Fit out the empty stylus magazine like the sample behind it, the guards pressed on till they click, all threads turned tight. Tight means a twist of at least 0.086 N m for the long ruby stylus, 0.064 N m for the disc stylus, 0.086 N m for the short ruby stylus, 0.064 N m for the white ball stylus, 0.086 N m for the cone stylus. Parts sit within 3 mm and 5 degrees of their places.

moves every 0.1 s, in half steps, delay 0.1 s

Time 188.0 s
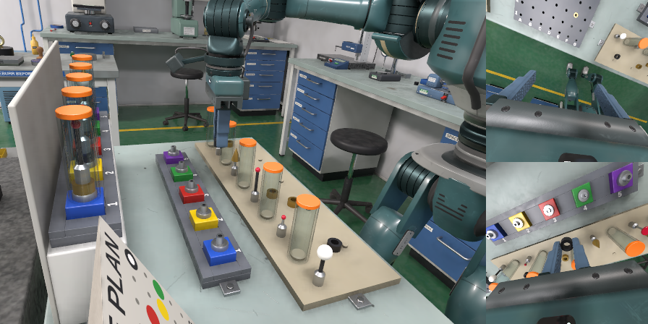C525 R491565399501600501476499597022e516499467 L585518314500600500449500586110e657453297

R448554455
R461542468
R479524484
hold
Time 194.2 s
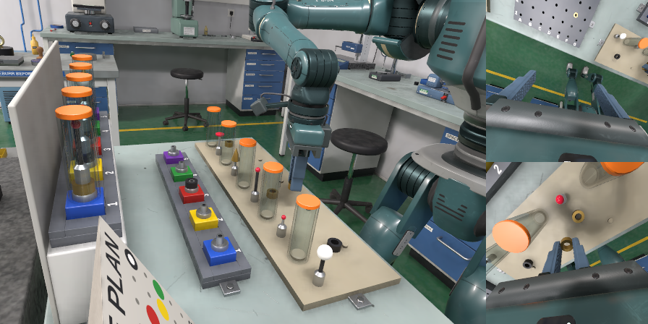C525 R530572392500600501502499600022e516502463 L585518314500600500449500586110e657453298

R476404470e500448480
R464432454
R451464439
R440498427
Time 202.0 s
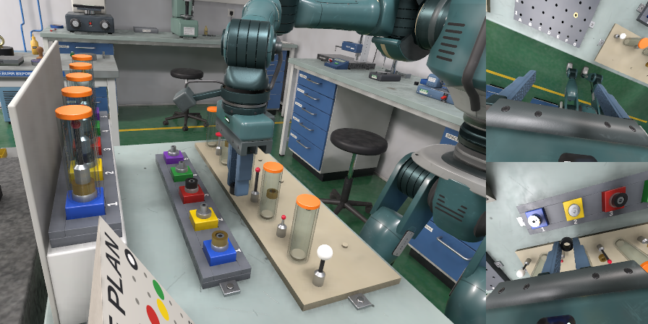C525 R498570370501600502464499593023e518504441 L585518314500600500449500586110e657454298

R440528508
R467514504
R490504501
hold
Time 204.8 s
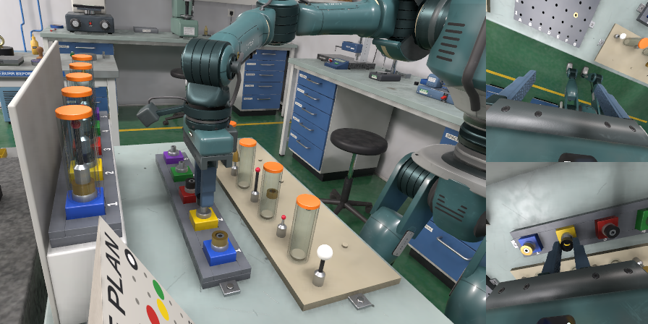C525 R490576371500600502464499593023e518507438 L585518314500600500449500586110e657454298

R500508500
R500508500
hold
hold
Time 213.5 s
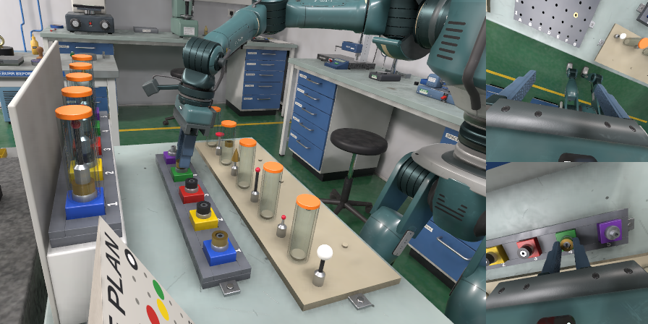C525 R475579411484599495463499593023e518505477 L585518314500600500449500586110e657453298

hold
hold
hold
hold
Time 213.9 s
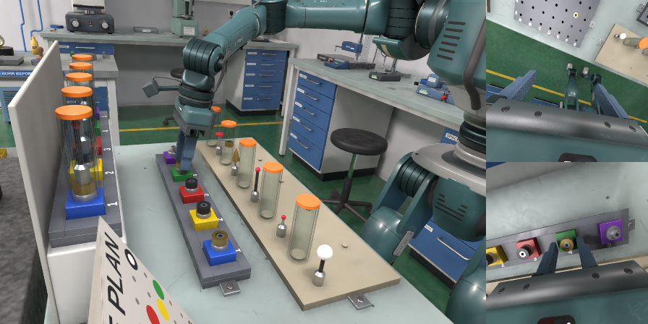C525 R475579411484599495463499593036e518505477 L585518314500600500449500586110e657453298

hold
R501476501
R504452507500500500508
R512438530500502503500
R523442555499500504500e522468568 Le500500500
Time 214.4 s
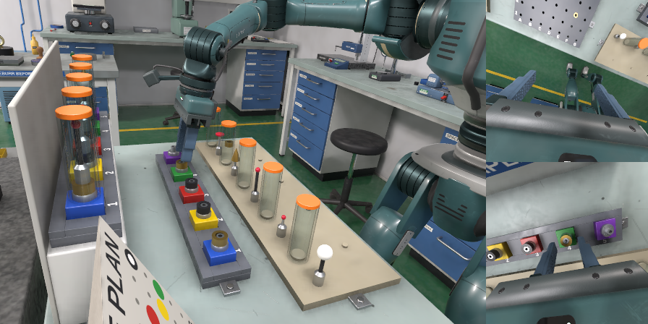C525 R477571413483598495464499593044e519501481 L585518314500600500449500586110e657453298

R533450577497500506500
R538460588497500506500
R541468594499500504500
R543470593499500504500
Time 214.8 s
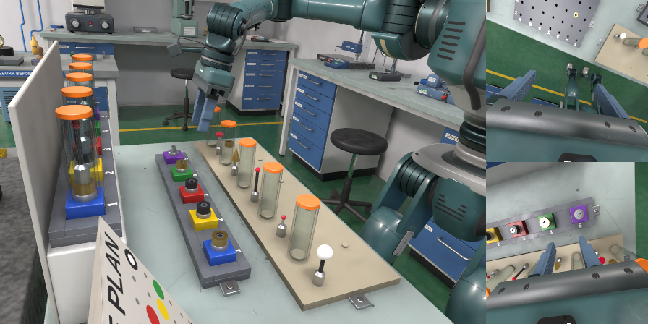C525 R485562431479598493464499593044e528498502 L585518314500600500449500586110e657453298

R543474593498500507500
R543480595498500507500
R541488594497500506500
R540498590499500504500
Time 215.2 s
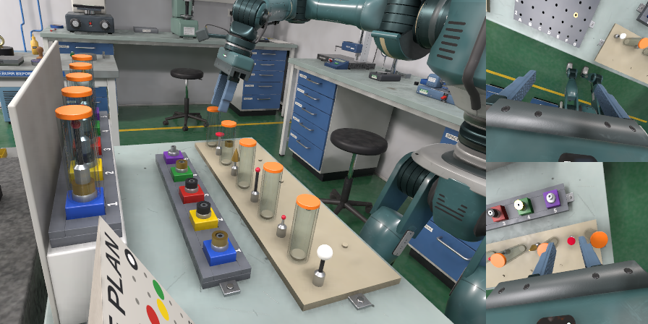C525 R494557451474596491464499593044e546499520 L585518314500600500449500586110e657453298

R530526568499500504500
R519556548
R512584527
R507598516500500500500
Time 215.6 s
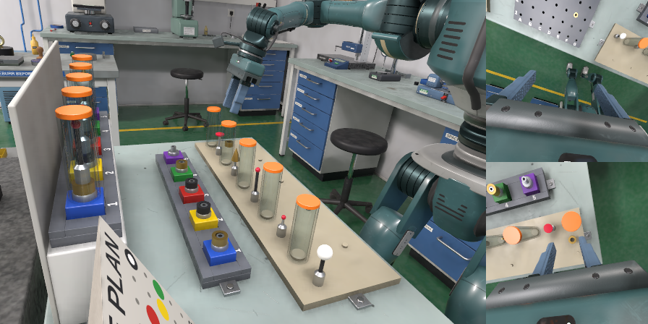C525 R499568462472596490464499593044e557501527 L585518314500600500449500586110e657453298

R504588507
R501566504
R501534501
hold
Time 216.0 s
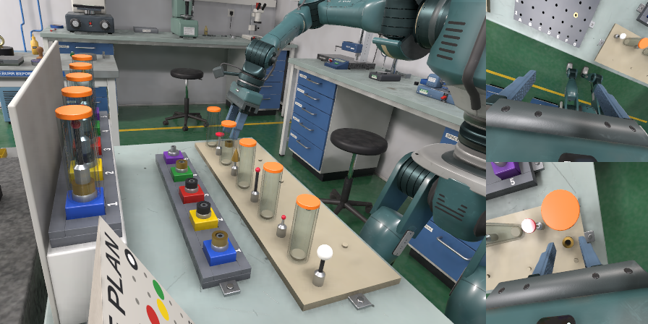C525 R499582464472596490464499593044e554501526 L585518314500600500449500586110e657453298

R500500500
hold
R500502500
R500508500
R500516500
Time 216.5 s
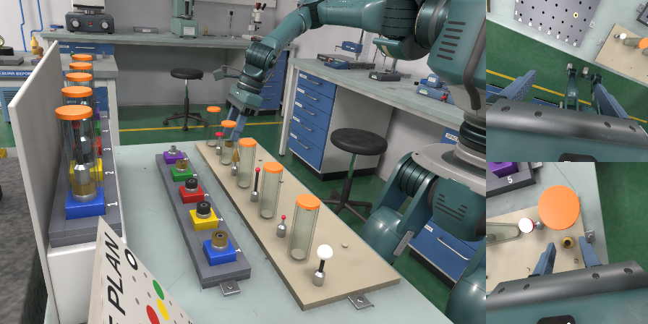C525 R500583464472596490464499593044e554501526 L585518314500600500449500586110e657453298

R500520500
R500520500500500500475
R500514500
R500508500
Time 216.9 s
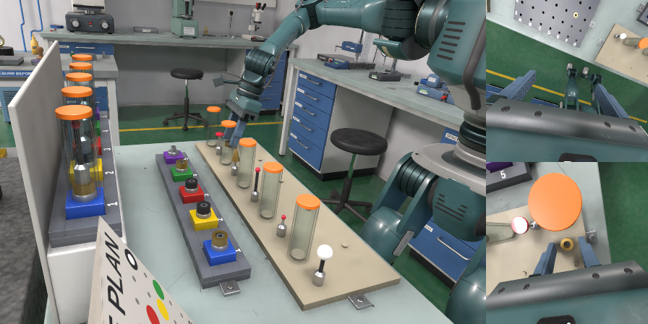C525 R499587464472596490464499593033e553502525 L585518314500600500449500586110e657453298

hold
hold
hold
hold
R500476500
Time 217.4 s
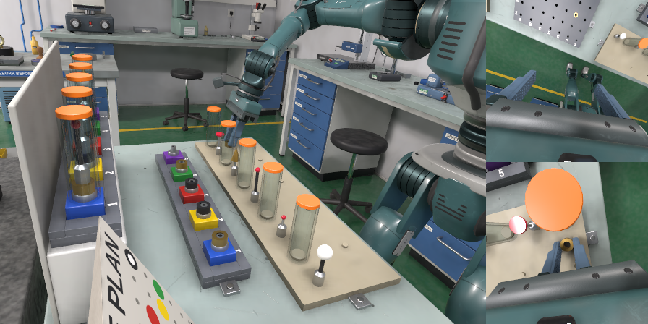C525 R499587464472596490464499593023e552502525 L585518314500600500449500586110e657453298

R500446500
R499416499
R496400496e527502513
R494394494e518504507
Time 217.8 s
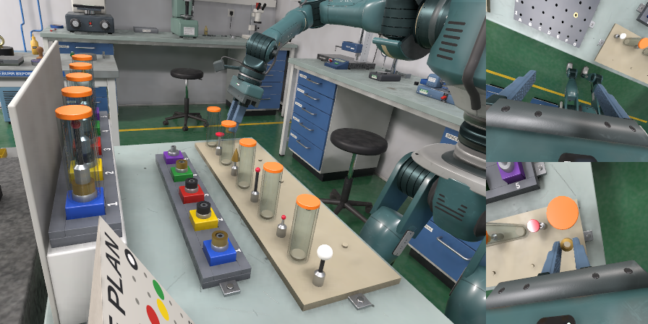C525 R499571463472595490464499593023e557501527 L585518314500600500449500586110e657454298

R490400490e503502500
R478428477
R462464461
R444502443
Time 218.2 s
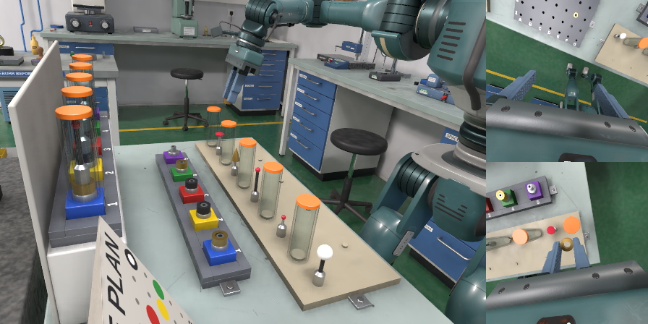C525 R495556459472596490464499593023e553500525 L585517314500600500449500586110e657453298

R433528431
R432544427
R432550427e423496427
R432552430e430498423 Le500504497
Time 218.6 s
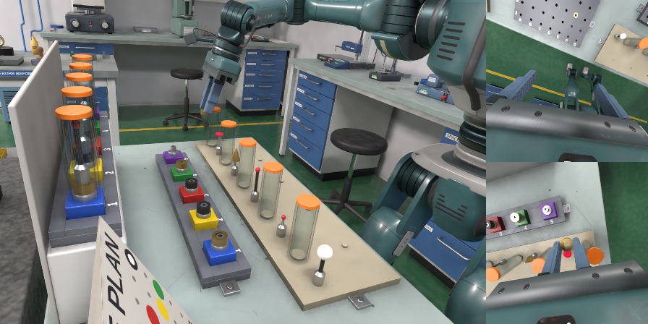C525 R480563444473596490464499593023e536499511 L585517314500600500449500586110e657453298

R434552433
R444544443
R458534457
R478520477
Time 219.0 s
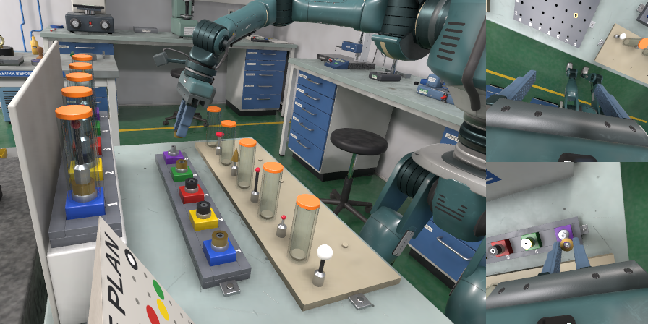C525 R468572432473596490464499593023e525501496 L585518314500600500449500586110e657454297

R493506493
hold
hold
hold
R500506500
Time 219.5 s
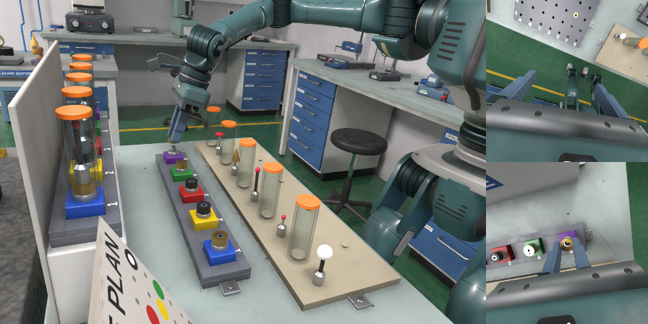C525 R468573431472596490464499593023e524501495 L585518314500600500449500586110e657454297

R501510501
R501512501
R500510500
R500512500
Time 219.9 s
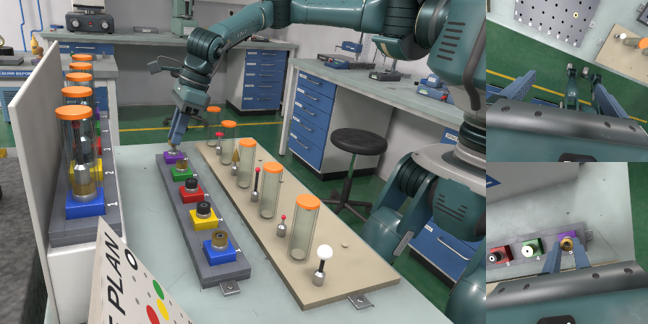C525 R468575431472596490464499593023e524502495 L585518314500600500449500586110e657454297

R500510500
R500506500
hold
hold
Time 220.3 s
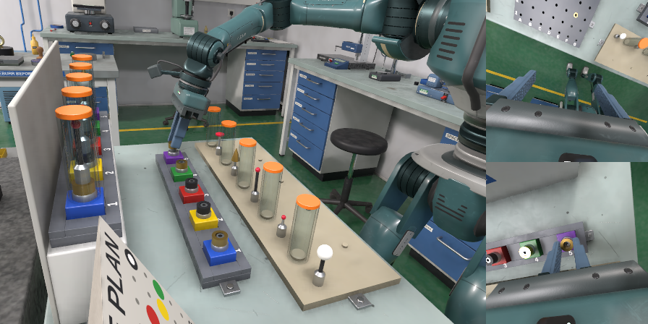C525 R468577431472596490464499593023e524502495 L585518314500600500449500586110e657454297

hold
R500508500
R500516500
hold
R500504500500500500513
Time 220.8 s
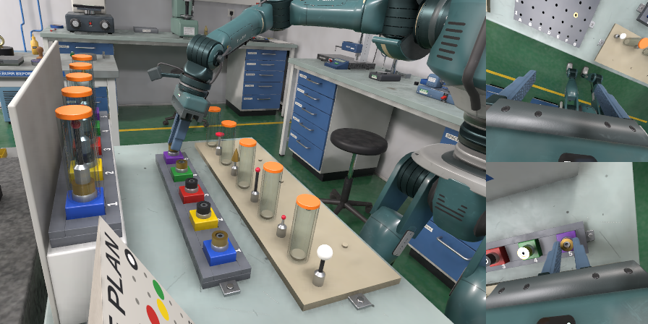C525 R468579431472596490464499593023e524503494 L585518314500600500449500586110e657454297

hold
hold
hold
hold
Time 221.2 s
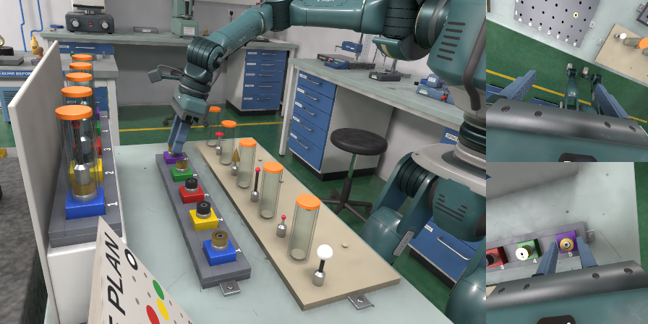C525 R468579431472596490464499593036e524503494 L585518314500600500449500586110e657454297

hold
R501474501501502499500
R506452503500504497506
R515446510499510496500
R527458519499518490500
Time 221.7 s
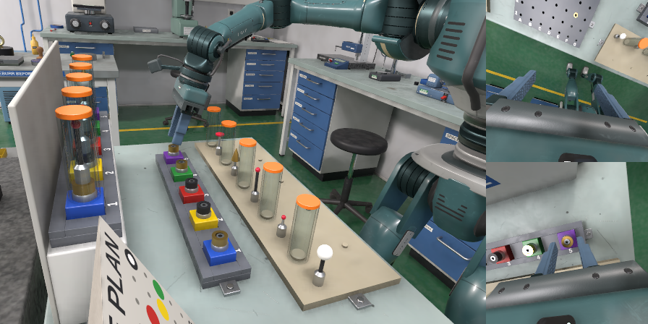C525 R469571432474596491467500594042e525501496 L585518314500600500449500586110e657454297

R535468525497526486500
R541476530497530483500
R545480532499532482500
R545480532502532482500
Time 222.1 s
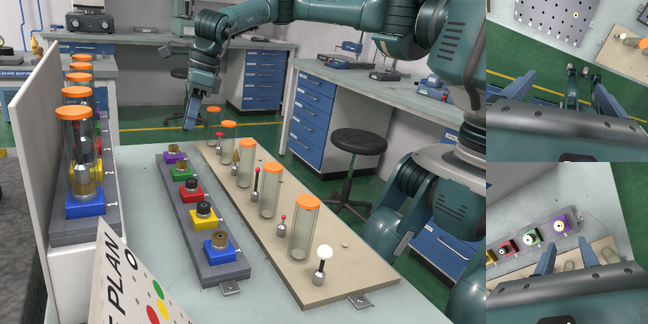C525 R478565438483598494488504599042e529499502 L585518314500600500449500586110e657454297

R543480530503532483500
R543480530502534484500e517488520
R546482530502534484500
R543484530502532484500
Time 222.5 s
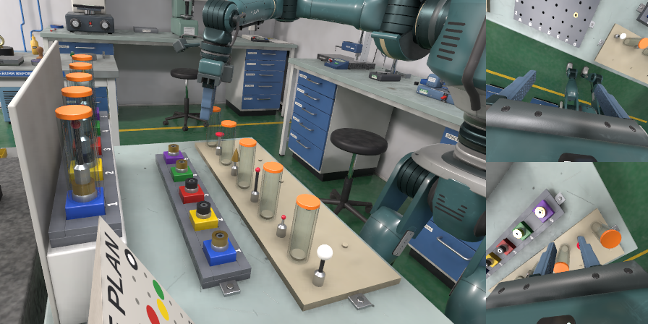C525 R487561444493600498513503599042e532497507 L585518314500600500449500586110e657454297

R536490526503526486500
R527496519504520490500
R515500510503510494500
hold
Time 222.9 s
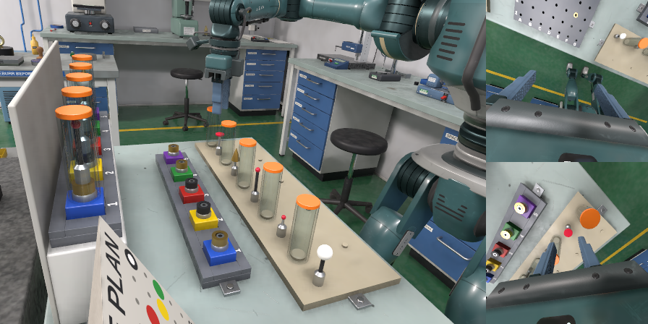C525 R493560448501600501528499596042e534497509 L585518314500600500449500586110e657454297

hold
R500500500500500500500
R500504500
R500522500
R500544500
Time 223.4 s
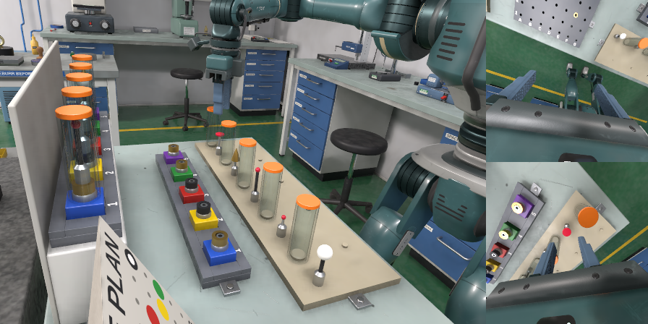C525 R494561448501600501528499596042e534498509 L585518314500600500449500586110e657454297

R500568500
R500578500
R500570500
R500550500500500500477
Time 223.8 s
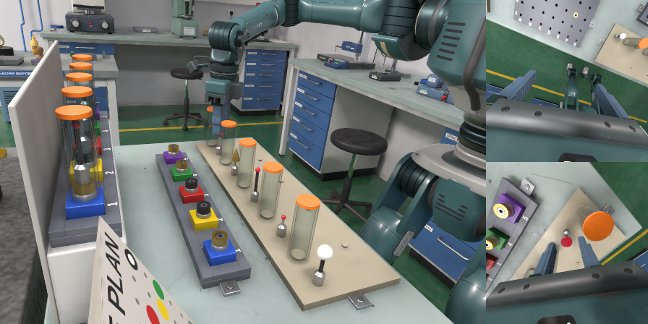C525 R494576448501600501528499596042e533501508 L585518314500600500449500586110e657454297

R500528500
R500512500
R500504500
hold
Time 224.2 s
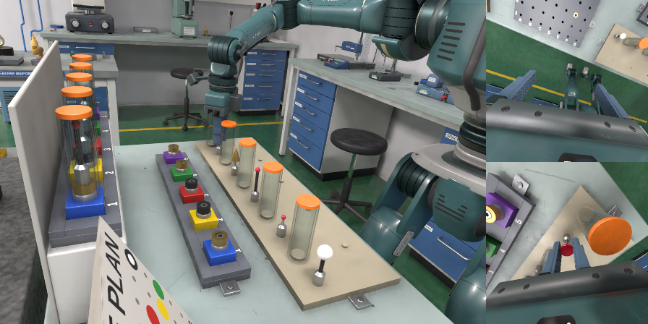C525 R494580448501600501528499596021e532502507 L585518314500600500449500586110e657454297

hold
R499474499500500500497
R499442496500498500500
R499410490500496500500e506474506 Le500498500
R500396483500492500500
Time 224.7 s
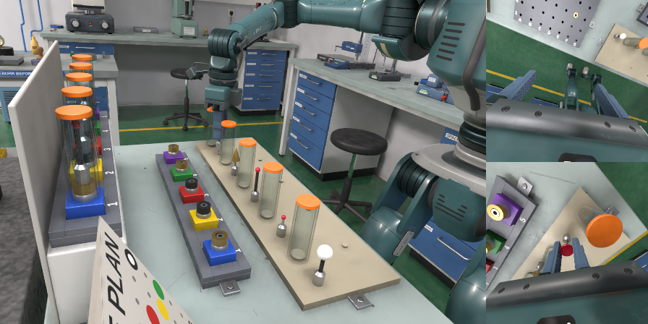C525 R493572448501600501527499596021e533499508 L585518314500600500449500586110e657454297

R500392469500486500500
R501404455500480500500
R498432438500472500500
R497468425500466500500
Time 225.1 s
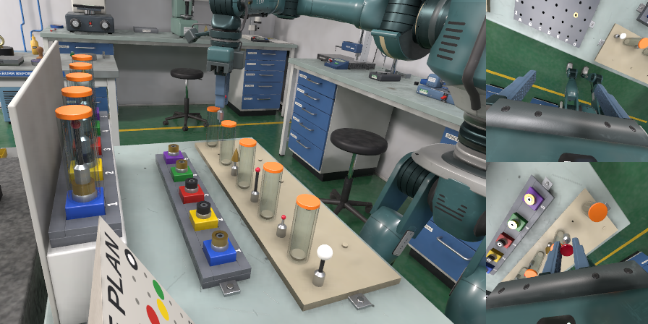C525 R493551440501600501515499599021e529494503 L585518314500600500449500586110e657454297

R497498417500462500500
R497516414500462500500e463494430
R497524414500462500500e464496423
R496524412500460500500e469502422
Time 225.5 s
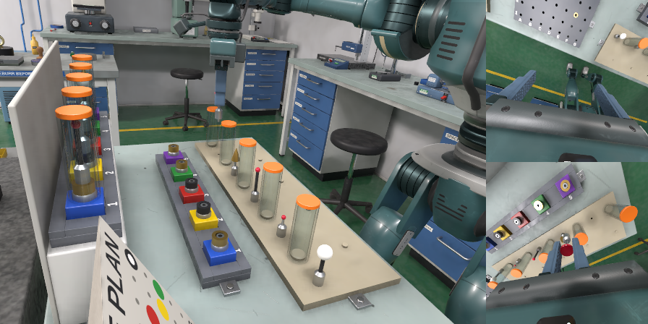C525 R492551423501600501488499599021e521493488 L585517314500600500449500586110e657454297

R497524414500460500500e473506420
R497522414499462501500e478508423
R498522415499462501500e483510422
R497524414500462500500e487512418
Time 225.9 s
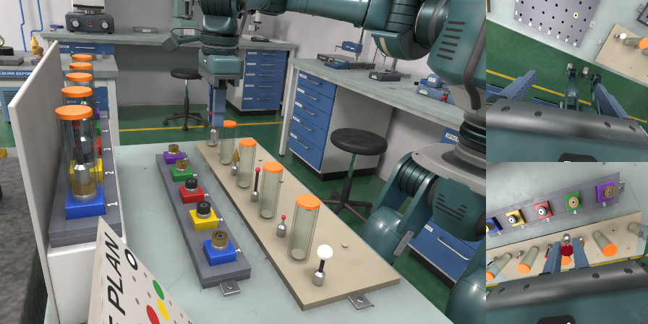C525 R492556404500600501460499591021e517495471 L585518314500600500449500586110e657454297

R497524414499462499500e491508414
R497522414499460499500e497510414
R497522414499460501500
R498522415499462501500
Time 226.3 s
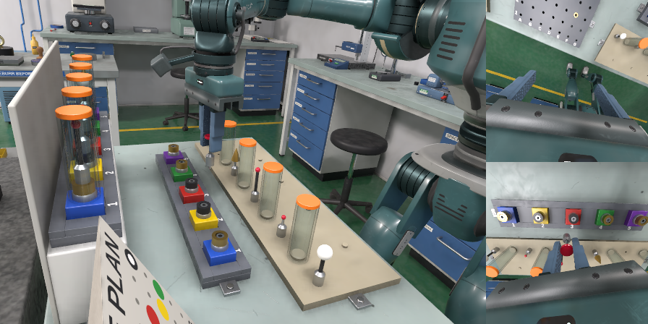C525 R491561386501600501435500576021e516497452 L585518314500600500449500586110e657454297

R500520428499468501500
R499514445500476500500
R499506470499486501500
hold
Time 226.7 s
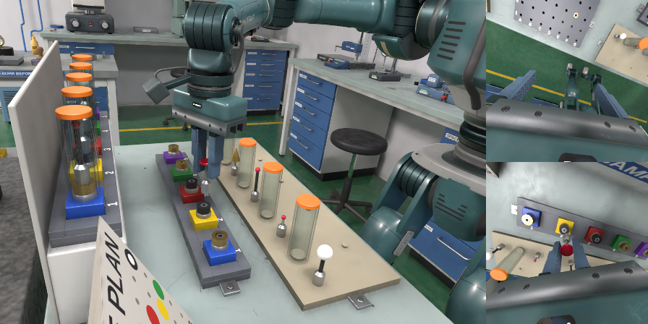C525 R490564372501600501420500560021e518500439 L585518314500600500449500586110e657454297

hold
R499500501
hold
R499504501
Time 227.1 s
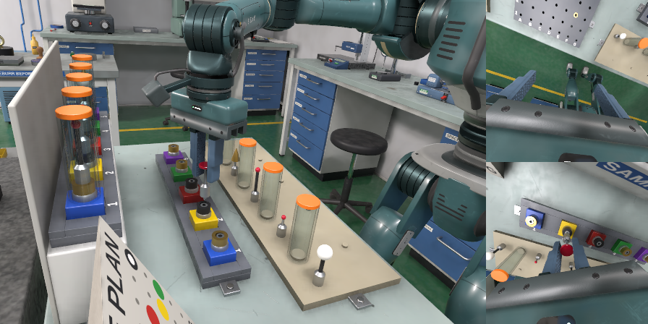C525 R490564371500600501420500560021e518500440 L585518314500600500449500586110e657454297

R499510501
R499514501
R500514500
R500512500
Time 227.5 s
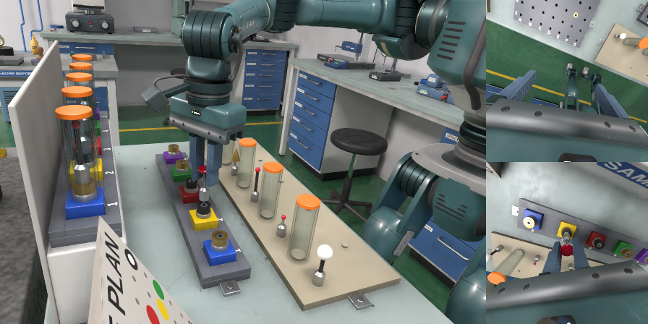C525 R490567372501600501420500560021e518501440 L585518314500600500449500586110e657454297

R500510500
R500506500
hold
hold
R500502500501546499500
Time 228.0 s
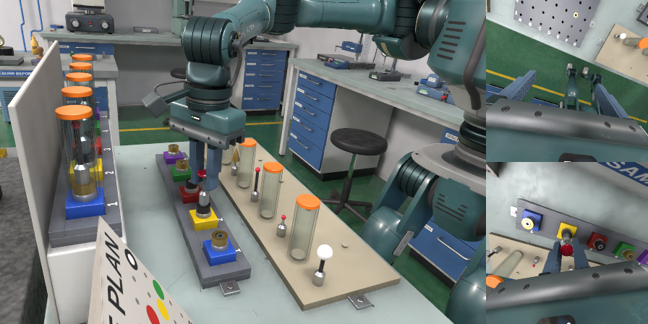C525 R490568372500600501420500560021e518502440 L585518314500600500449500586110e657454297

R500504500501592499500
R501504499500610500500
R500502500500612500500
R499502501500612500500
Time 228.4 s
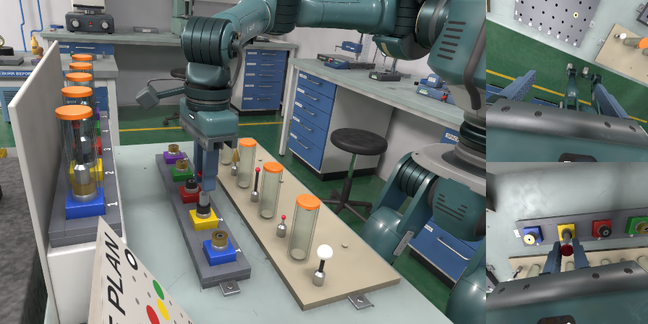C525 R490568371500600501470499595021e518502439 L585518314500600500449500586110e657454297

R499502501500612500500
R500502500500612500500
R500502500500612500500
R500502500500610500500e500492497 Le499500501
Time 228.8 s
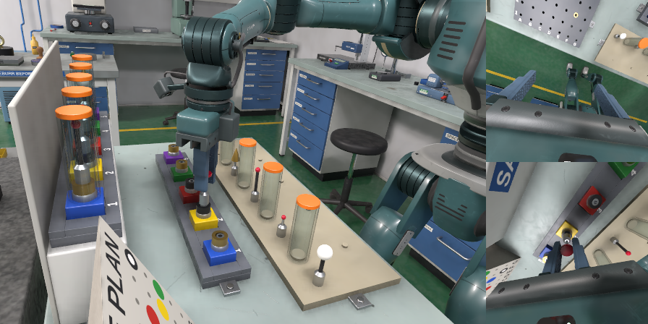C525 R490568371500600501549499587021e518502439 L585518314500600500449500586110e657454297

R500502500500612500500
R499502501500612500500
R500502500500612500500
R500502500500612500500
